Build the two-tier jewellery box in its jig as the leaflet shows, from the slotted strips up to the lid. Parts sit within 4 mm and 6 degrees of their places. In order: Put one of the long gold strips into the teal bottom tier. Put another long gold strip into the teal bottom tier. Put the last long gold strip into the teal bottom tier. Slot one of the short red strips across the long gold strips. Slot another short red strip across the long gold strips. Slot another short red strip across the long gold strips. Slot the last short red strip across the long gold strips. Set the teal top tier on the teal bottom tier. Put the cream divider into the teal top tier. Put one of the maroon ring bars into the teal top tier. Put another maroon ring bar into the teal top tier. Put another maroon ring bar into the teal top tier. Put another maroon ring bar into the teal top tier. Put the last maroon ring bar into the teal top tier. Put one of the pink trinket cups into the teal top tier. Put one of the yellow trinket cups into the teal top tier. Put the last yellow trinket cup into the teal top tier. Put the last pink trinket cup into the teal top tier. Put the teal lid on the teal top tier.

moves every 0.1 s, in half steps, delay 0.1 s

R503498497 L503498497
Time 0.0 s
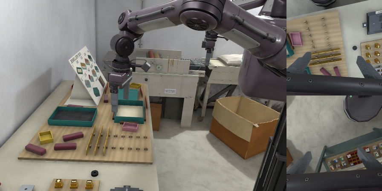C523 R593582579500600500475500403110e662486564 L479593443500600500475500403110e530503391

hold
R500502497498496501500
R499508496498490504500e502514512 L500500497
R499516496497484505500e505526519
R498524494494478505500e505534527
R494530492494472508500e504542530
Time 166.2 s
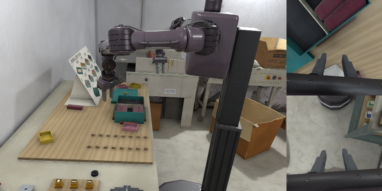C523 R537636690510596472405500468037e560537646 L451629534494597522438514422037e479536452

L376520504516438507500e499530530
L378518500512444508500e499528543
L384516498509454508500e501526554
L404514497506470508500e500522562
L427510496504484505500
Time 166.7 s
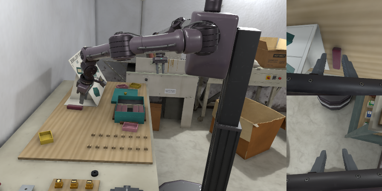C523 R537636690510596472405500468037e560537646 L417634535476594526484522404037e479543461

L461508496
L491510495
L502504496500500503500
hold
L503498497
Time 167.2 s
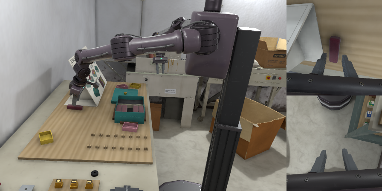C523 R537636690510596472405500468037e561537646 L409637535473593525487523403037e479546469

hold
hold
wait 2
L505498496
hold
hold
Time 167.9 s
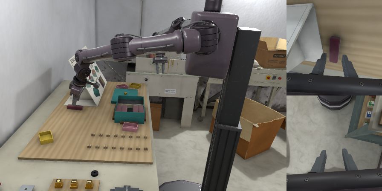C523 R537636690510596472405500468037e560537646 L410637535473593525487523403037e479546468

L500516503500496500500
L495534507500492500500
L494536508
L494526505
L497516500
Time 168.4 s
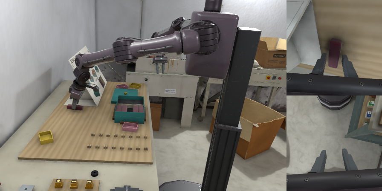C523 R537636690510596472405500468037e560537646 L408644537472593524491523403037e481550474

L501506494500500500500
L502502483494500499500
L502498475486500501500
L501494470478500502500
L500494466476500502500
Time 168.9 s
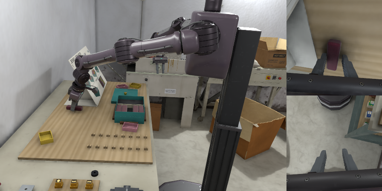C523 R537636690510596472405500468037e561537646 L407645534472594517491515402037e482551479

L503494472478500502500
L503492479484500503500
L504494486491500502500
L505496491
hold
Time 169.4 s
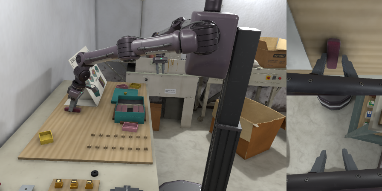C523 R537636690510596472405500468037e561537646 L406644530470595503490500400037e484550486

L506498495500500500488
hold
hold
hold
hold
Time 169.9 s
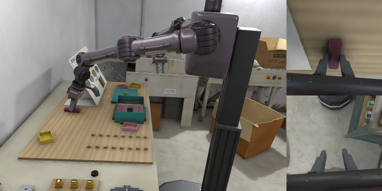C523 R537636690510596472405500468037e560537646 L406645529471596503490500400028e484550487

hold
L506496495500500500496
L506492495
L507472496500502500500
L511452494500506500500
L528442490500516500500
L546440490500526500500
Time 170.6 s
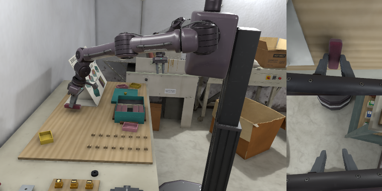C523 R537636690510595472405500468037e561537646 L407638529471595504486500401028e481546482

L559440490502534499500e488476419
L582448489500546497500e499498408
L598458487500556500500e506502404
L609468485500564500500e511488410
L617476484500570497500
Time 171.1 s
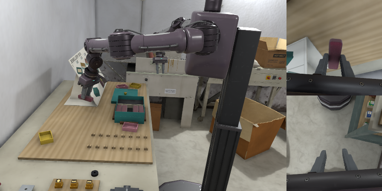C523 R537636690510596472405500468037e560537646 L428623526474595516447499415028e479540454

L622484485500572497500
L624492483499572498500
L625498482500570500500
L625502482500566497500e518494456
L621508480500558497500e516498469
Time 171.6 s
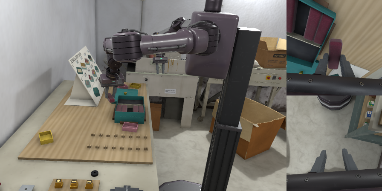C523 R537636690510596472405500468037e560537646 L462620522489595528406499467028e485537434

L612512482500546500500e512502480
L589520486499530498500
L559520490500514497500
L529518494502506499500
L509512495
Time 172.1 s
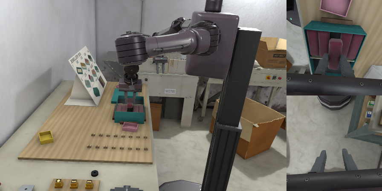C523 R537636690510596472405500468037e560537646 L485625519499596529400500497028e488538427

L502506496
hold
hold
hold
L499500498
L497502497501500502500
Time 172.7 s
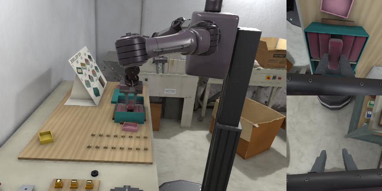C523 R537636690510596472405500468037e560537646 L485626519499595530400500498028e489539427

L499508498
L500512497
L502516496
L502518496
L502516496
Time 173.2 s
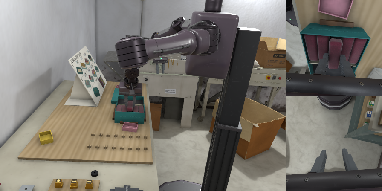C523 R537636690510596472405500468037e560537646 L485629519499595530400500498028e489541427

L502512496500500500510
L502506496500498500504
L500502497
hold
hold
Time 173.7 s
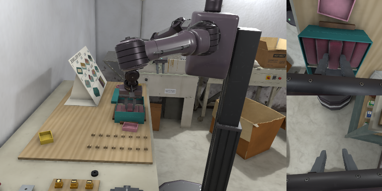C523 R537636690510596472405500468037e560537646 L485632519499595530400500497031e489542427

hold
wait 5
L500500497
hold
hold
L502478493498502501500
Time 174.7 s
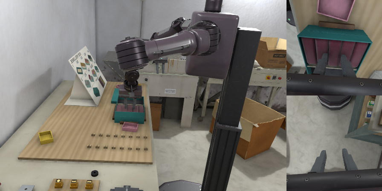C523 R537636690510596472405500468037e560537646 L485632519499595530400500497032e489542427

L504460483493504501500
L506464451484510500500
L511484416473516499504e502468490
L511512400467518501500
L509538404468518503500
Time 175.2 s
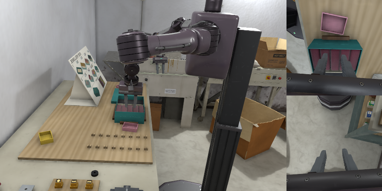C523 R537636690510596472405500468037e560537646 L486626506501599515400500506032e490537424

L507546430478514502500
L507542458487508500500
L505528481
L501514494498500501500
L503506497
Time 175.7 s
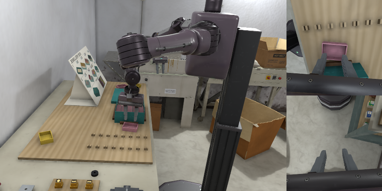C523 R537636690510596472405500468037e560538646 L487636492500600500401500515036e490538424

L503502497
hold
hold
L500524497
L500546497
L502544499
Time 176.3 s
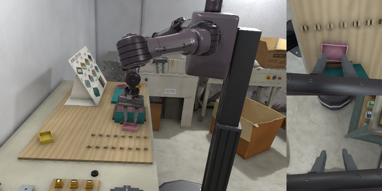C523 R537636690510596472405500468037e560538646 L487637492500600500401500515036e490540424

L500530500500500500513
L503518497
hold
hold
L500500497
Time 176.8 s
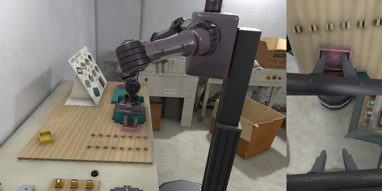C523 R537636690510596472405500468037e560538646 L487646492501600500401501515036e490544426

hold
hold
hold
hold
L502474499e497484500
L501444502501498502500e499472498
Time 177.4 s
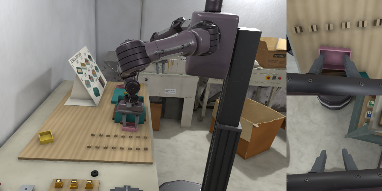C523 R537636690510596472405500468037e560538646 L487646492501600500401501515045e490544426

L497416513501496502500e494458502
L496400527500494500500e484446518
L492402556500492500500e469424557
L485420582500492500500e460410590
L479446603499490498500e462428614
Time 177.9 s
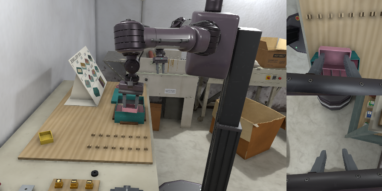C523 R537635690510596472405500468037e560537646 L485622502499600501400499510045e486530430

L478472612499490498500e471452625
L478494617500490500500e478484624
L479510616501490502500e486508618
L482526611503492500500
L482534603503494500500
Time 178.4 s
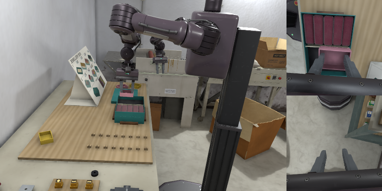C523 R537636690510596472405500468037e560537646 L479618535500600500400500500045e479519463

L486538577501496502500
L490536547
L495526519
L501514502
L502506496
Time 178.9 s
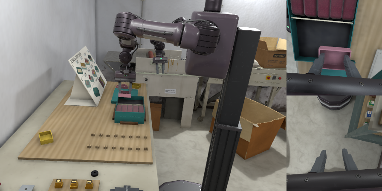C523 R537636691510596472405500468037e561537646 L476627550500600500400500497045e480527482

hold
hold
hold
L502506496
L502512496499500498500
